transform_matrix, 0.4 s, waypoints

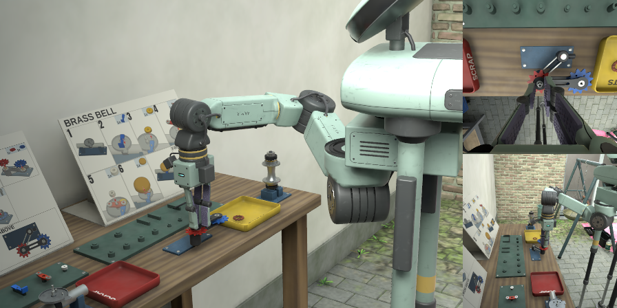R 590 18 81, 0 0 -100, -23 -97 0, 15. Camera -90 1233 675, 41 -86 -30, -91 -42 -4
matrix: 0.974 -0.227 -0.001 0.590 -0.227 -0.974 0.000 0.018 -0.001 0.001 -1.000 0.081; gripper: 0.015

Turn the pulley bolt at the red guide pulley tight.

matrix: 0.725 0.688 -0.001 0.593 0.688 -0.725 -0.001 0.013 -0.001 0.000 -1.000 0.081
